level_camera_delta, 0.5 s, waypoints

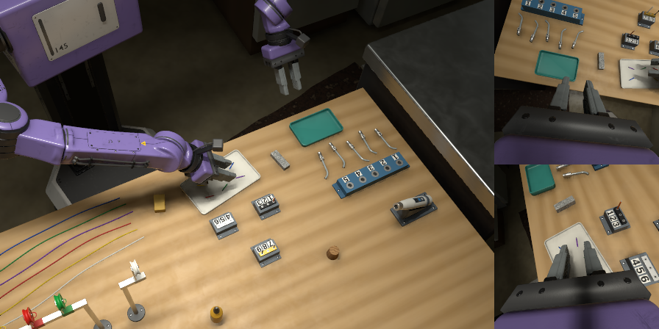R 8 1141 670, 66 72 21, 30 0 -95, 29. L 168 1057 880, 28 82 -50, -88 0 -48, 29. Camera 1199, 4 86 52, 100 -5 0

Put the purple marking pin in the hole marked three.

R522523507500499500484 L500500500
